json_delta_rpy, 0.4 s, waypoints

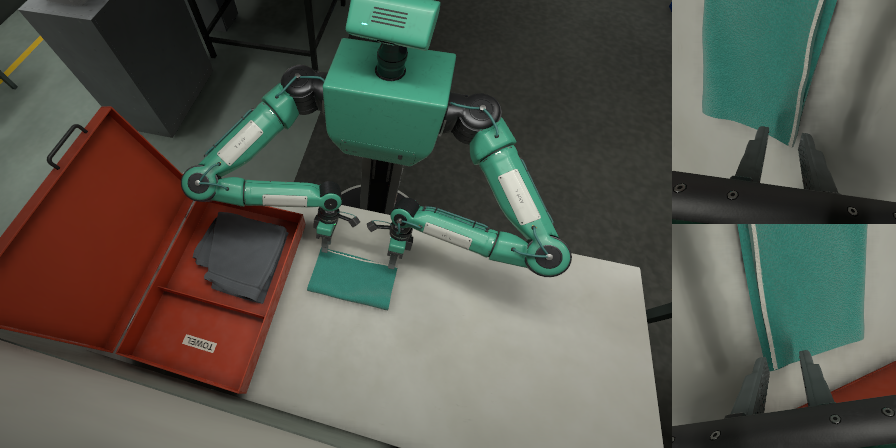R 392 -107 860, 40 0 -92, 92 1 40, 32. L 394 122 862, 39 -1 -92, -92 0 -39, 32. Base. Camera 820 89 1944, -42 -15 -89, -26 96 -4

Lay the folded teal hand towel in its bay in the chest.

{"right": {"position": {"x": 7.6, "y": 9.2, "z": 23.9}, "rotation": {"roll": -0.3, "pitch": 9.9, "yaw": -0.5}, "grip": 0.52}, "left": {"position": {"x": 6.1, "y": -12.3, "z": 23.4}, "rotation": {"roll": 0.6, "pitch": 9.9, "yaw": 0.1}, "grip": 0.52}}
